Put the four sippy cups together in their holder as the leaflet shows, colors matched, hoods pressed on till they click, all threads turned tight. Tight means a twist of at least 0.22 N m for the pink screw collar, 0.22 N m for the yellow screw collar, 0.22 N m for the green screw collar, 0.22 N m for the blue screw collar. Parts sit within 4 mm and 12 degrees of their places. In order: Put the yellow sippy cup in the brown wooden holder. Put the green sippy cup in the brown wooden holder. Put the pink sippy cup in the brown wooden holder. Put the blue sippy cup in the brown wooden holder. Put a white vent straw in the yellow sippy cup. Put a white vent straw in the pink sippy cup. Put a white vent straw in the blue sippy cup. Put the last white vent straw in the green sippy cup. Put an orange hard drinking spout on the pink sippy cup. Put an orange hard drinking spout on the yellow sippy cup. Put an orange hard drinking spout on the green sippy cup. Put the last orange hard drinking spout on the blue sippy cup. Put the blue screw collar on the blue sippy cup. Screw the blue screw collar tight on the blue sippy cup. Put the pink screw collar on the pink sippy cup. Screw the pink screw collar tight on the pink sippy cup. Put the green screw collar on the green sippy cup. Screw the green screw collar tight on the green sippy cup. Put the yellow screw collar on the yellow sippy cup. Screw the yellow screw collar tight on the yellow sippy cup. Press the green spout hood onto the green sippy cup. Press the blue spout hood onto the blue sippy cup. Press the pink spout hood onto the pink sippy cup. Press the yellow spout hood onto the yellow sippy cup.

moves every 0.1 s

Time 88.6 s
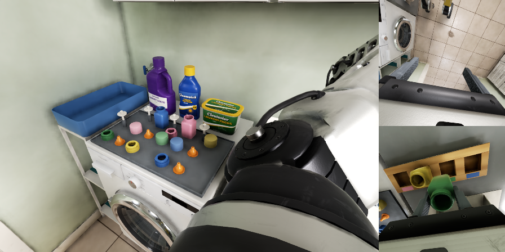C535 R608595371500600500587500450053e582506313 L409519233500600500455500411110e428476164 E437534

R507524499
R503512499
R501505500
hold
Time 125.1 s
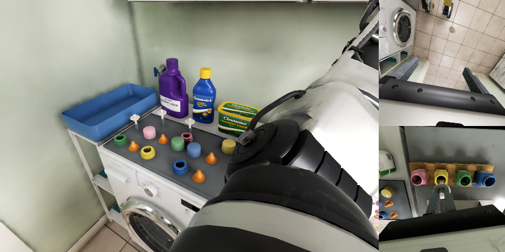C535 R616579376500600500596500474013e575503320 L409519233500600500455500411110e429476165 E437534

R498526501
R500527501
R500527500
R500525500
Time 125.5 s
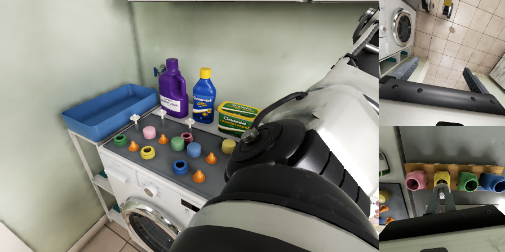C535 R615592376500600500596500474013e577509322 L409519233500600500455500411110e428476164 E437534

R500520500
R500514500
R500510500
R500508500
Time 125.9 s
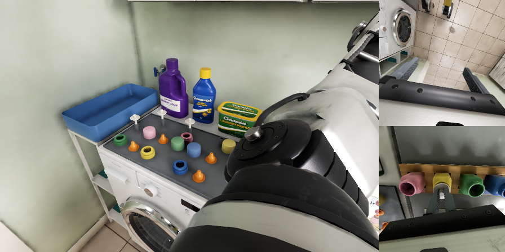C535 R615599376500600500597500474013e577512323 L409519233500600500455500411110e428476164 E437534

hold
hold
R500500500
hold
R500500500500499500517
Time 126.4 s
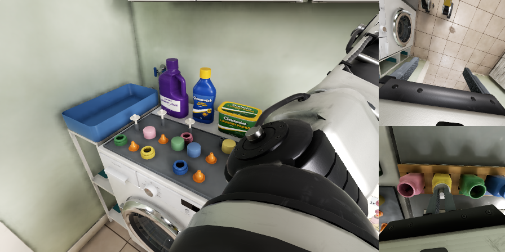C535 R615600376500600500597500474013e577513324 L409519233500600500455500411110e428476164 E437534

hold
R500500500500500500500
hold
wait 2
R499491500
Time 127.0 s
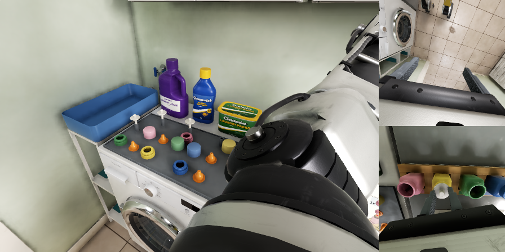C535 R615600376500600500597500474030e577513324 L409519233500600500455500411110e428476164 E437534

R499482500
R500482500
R500489500
R500496500
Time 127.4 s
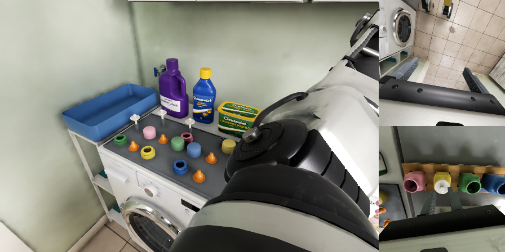C535 R615594376500600500597500474030e577509323 L409519233500600500455500411110e429476165 E437534

hold
hold
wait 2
B504500500
B516500499
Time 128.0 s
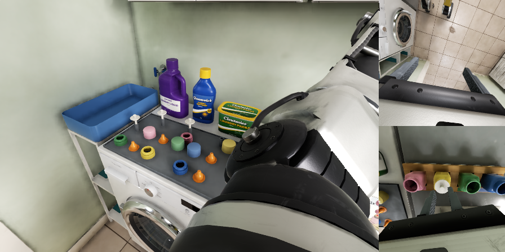C535 R615593376500600500597500474030e576509323 L409519233500600500455500411110e428476165 E437534

B530500498
B538500498
B533500498
B518500499
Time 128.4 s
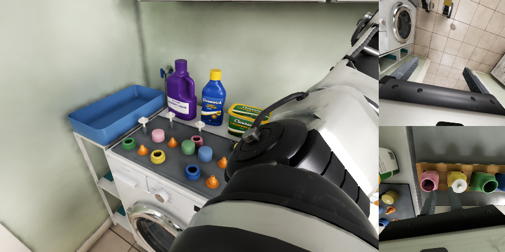C535 R615593376500600500597500474030e578509322 L409519233500600500455500411110e429476164 E437534

hold
hold
hold
hold
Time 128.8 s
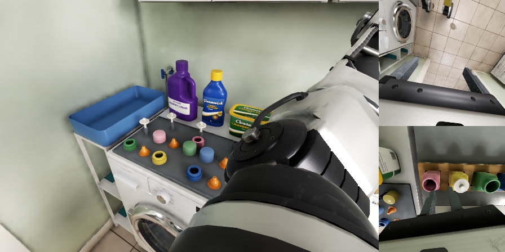C535 R615593376500600500597500474030e576509322 L409519233500600500455500411110e428476165 E437534

hold
hold
R487498505501500500500
R472496510501501500500
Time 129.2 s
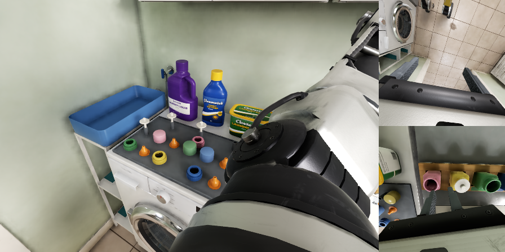C535 R613593377500600501597500474030e576508322 L409519233500600500455500411110e428476164 E437534

R459493514502502499500
R452492516503503499500
R449492516503504500500
R448492516502504500500
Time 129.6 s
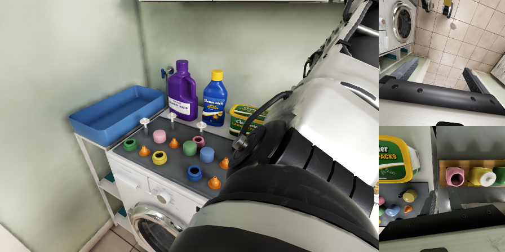C535 R596590383502600504596500471030e568498324 L409519233500600500455500411110e429476165 E437534

R448491516502504500500
R448491516503504500500
R448492516503504499500
R448492516503504499500
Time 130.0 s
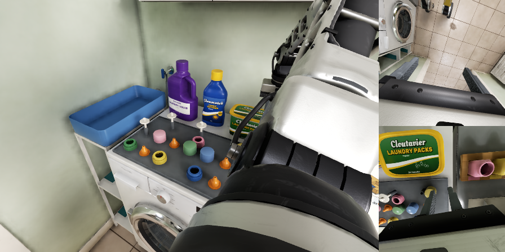C535 R571586390503600508593500464030e558491327 L409519233500600500455500411110e428476165 E437534

R448492516503504500500
R448491517503504500500
R448492517502504499500
R448493516502504499500
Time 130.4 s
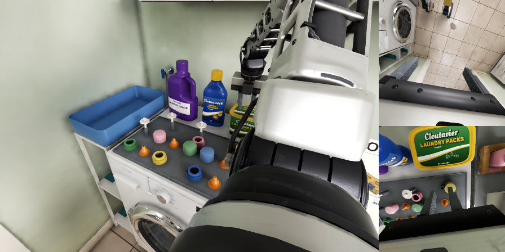C535 R549583397506599511591500459030e545488331 L409519233500600500455500411110e428476165 E437534

R448495516503503499500
R448497516503503499500
R449503516502504500500
R451510516502504500500
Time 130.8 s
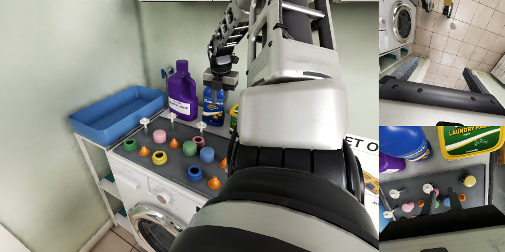C535 R526582404508599514589499454030e531490336 L409519233500600500455500411110e429476165 E437534

R462525512502503499500
R474537508502502500500
R486535505
R493524503501500500500
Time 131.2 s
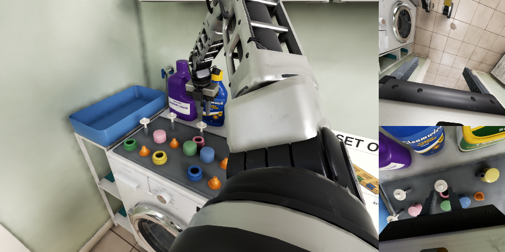C535 R514595408509598516587500450030e522498342 L409519233500600500455500411110e429476164 E437534

R497512501
R499506500
hold
hold
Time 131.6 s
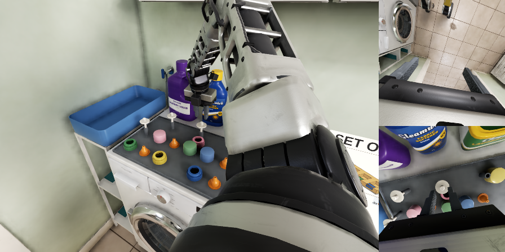C535 R513598408510598517587500451030e520501343 L409519233500600500455500411110e428476164 E437534

hold
hold
hold
R501508501
R502516502
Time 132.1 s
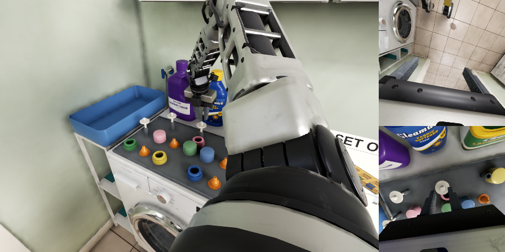C535 R513600409510598517587500451030e520501344 L409519233500600500455500411110e428476165 E437534

R502521501
R501520501
R500512500
hold
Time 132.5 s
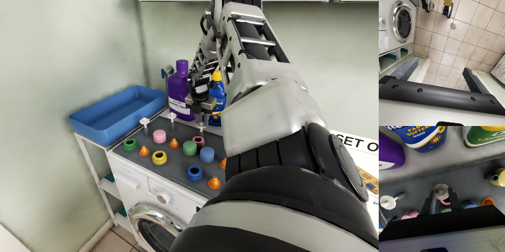C535 R513607409510598517587500451030e520506346 L409519233500600500455500411110e429476164 E437534

hold
R500500500
R500500500500500500479
hold
R500500500
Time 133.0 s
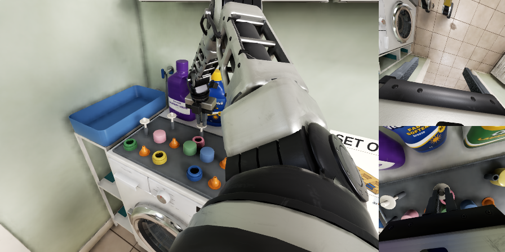C535 R513607409510598517587500451013e520506346 L409519233500600500455500411110e429476164 E437534

hold
hold
hold
R500488500500500501500
R500476500
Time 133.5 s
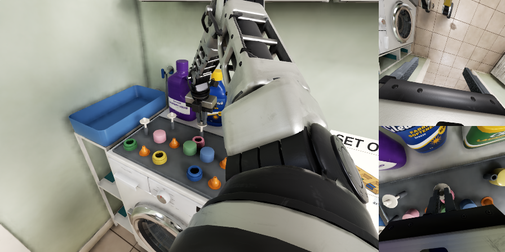C535 R514605409509598517587500451013e521505345 L409519233500600500455500411110e429476164 E437534

R499467500
R500465500
R500463500
R502463499
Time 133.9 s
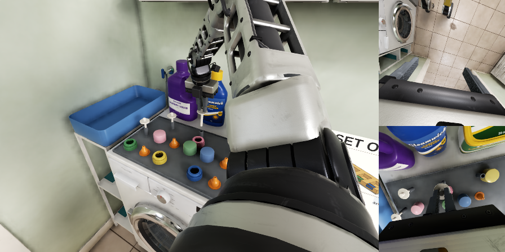C535 R513588409509598517587501451013e523497341 L409519233500600500455500411110e428476164 E437534

R512466496
R524470493
R538480488
R549490485
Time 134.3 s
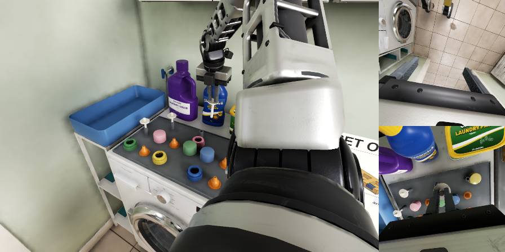C535 R526578405509598517587501451013e530488335 L409519233500600500455500411110e429476165 E437534

R553495483
R554495483
R554494483
R553494483
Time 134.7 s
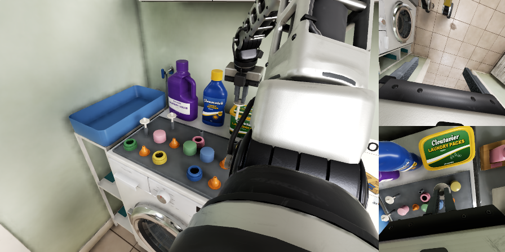C535 R549575398508598517587501451013e543484328 L409519233500600500455500411110e428476165 E437534

R553495483
R554496484
R554497484
R554499484
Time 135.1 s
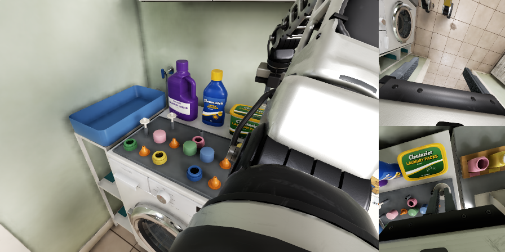C535 R572574391508598517587501451013e555483321 L409519233500600500455500411110e428476164 E437534

R554502484
R554505485
R553508486
R550510487
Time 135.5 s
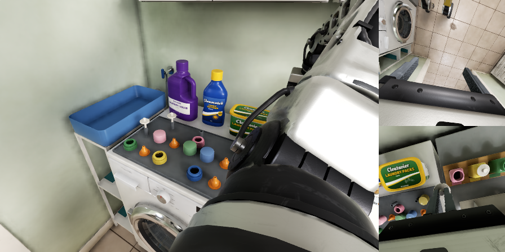C535 R592576385508598517587501451013e567488316 L409519233500600500455500411110e428476164 E437534

R538508490
R524506493
R513503497
R506501499
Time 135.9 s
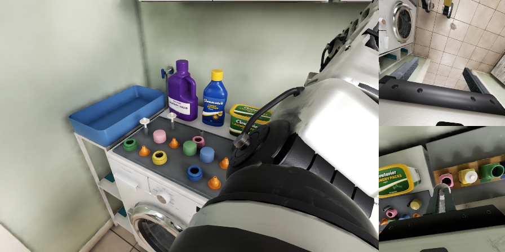C535 R605579382509598517587501451013e572492314 L409519233500600500455500411110e428476164 E437534

hold
hold
R500499500
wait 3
R507506499500500499500
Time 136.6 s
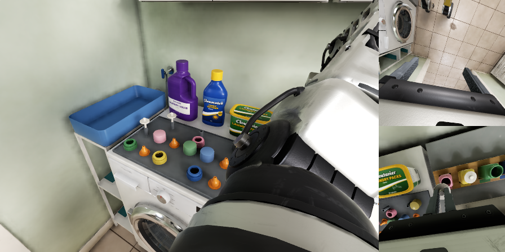C535 R605579382509598517587501451013e572492314 L409519233500600500455500411110e428476164 E437534

R512514498
R509522499
R503527500
R500529500
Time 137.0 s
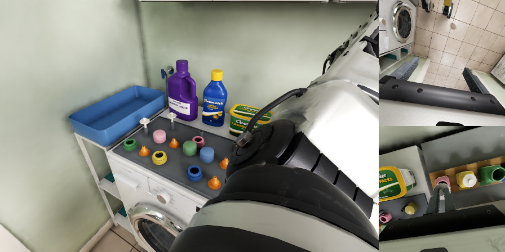C535 R608587381509598517587500451013e575497316 L409519233500600500455500411110e428476164 E437534

R500528500
R500523500
R500517500
R500512500
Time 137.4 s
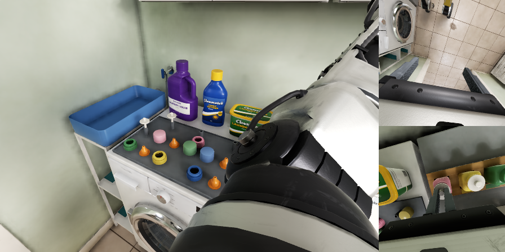C535 R608597381509598517587500451013e576502319 L409519233500600500455500411110e428476164 E437534

R500509500
R500505500
hold
hold
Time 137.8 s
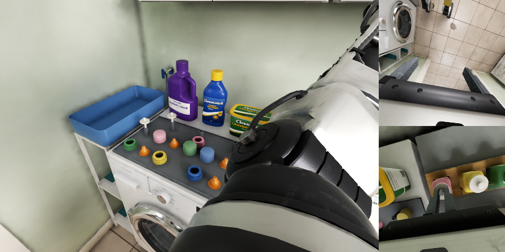C535 R608599381510598517587500451013e576504320 L409519233500600500455500411110e429476164 E437534

R500500500500500500517
hold
hold
hold
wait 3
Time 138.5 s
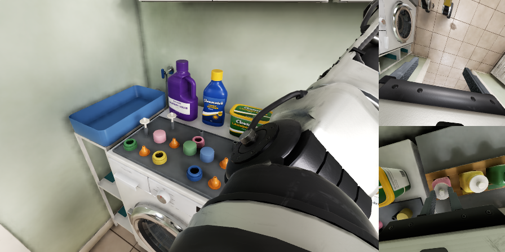C535 R608600381510598517587500451030e576504320 L409519233500600500455500411110e429476164 E437534

Re509505492
Re515509487
Re517512485
Re516513485
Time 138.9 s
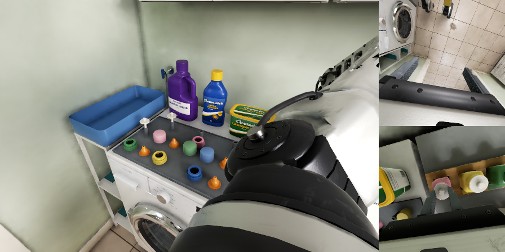C535 R608599381510598517587500451030e581507315 L409519233500600500455500411110e428476164 E437534

Re515515486
Re515517486
Re514518485
Re513520487
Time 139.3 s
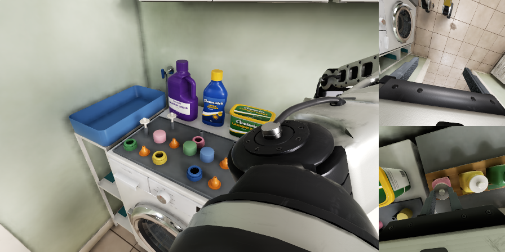C535 R608599381510598517587500451030e587514309 L409519233500600500455500411110e428476165 E437534

Re512523487
Re511526489
Re510529489
Re508530490
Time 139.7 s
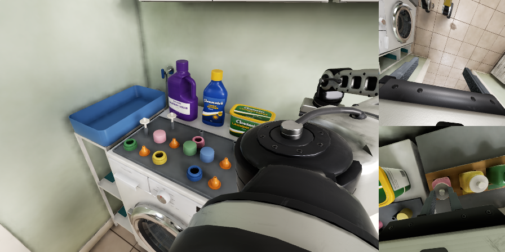C535 R608600381510598517587500451030e592525304 L409519233500600500455500411110e428476164 E437534

Re505524494
hold
hold
hold
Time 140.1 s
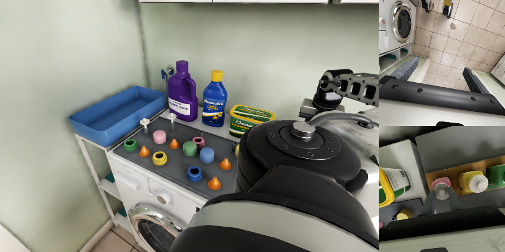C535 R608600381510598517587500451030e593532302 L409520233500600500455500411110e428476164 E437534

hold
R498489501
R494478502
R481476507500499500500
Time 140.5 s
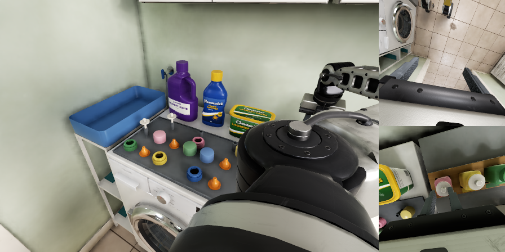C535 R606594382510598517587500451030e593529302 L409520233500600500455500411110e428477164 E437534

R466480512501498500500
R455487516501497499500e495494510
R452491518501497499500
R451493519502497500500
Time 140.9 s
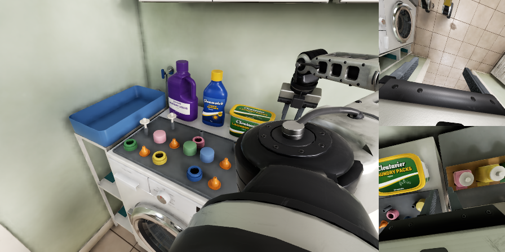C535 R588588389510598519589500455030e591525307 L409519233500600500455500411110e428476164 E437534

R450494518502497500500
R450494518501497499500e488498521
R450493518501497499500e486501524
R450493518502497500500e484502526
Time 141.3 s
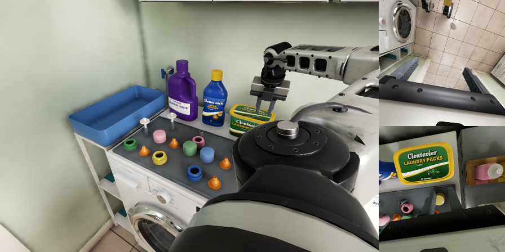C535 R566585397510597521591500458030e586524316 L409519233500600500455500411110e428476164 E437534

R451494518502497500500e482501526
R451495518502497499500e480504527
R451496518501497499500e477506528
R450497519502497500500e474508529
